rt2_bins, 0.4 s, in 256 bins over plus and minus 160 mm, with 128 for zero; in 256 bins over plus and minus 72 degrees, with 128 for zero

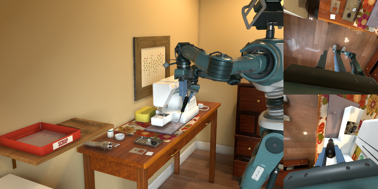R 519 -143 946, 30 -3 -95, 88 38 27, 25. L 358 328 1095, 1 0 -100, 1 -100 0, 24. Base. Camera -138 1598 1382, 48 -85 -21, -87 -49 -2

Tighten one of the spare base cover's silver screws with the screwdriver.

0 129 128 130 143 130 79 254 128 128 128 128 128 128 198 128 128 128
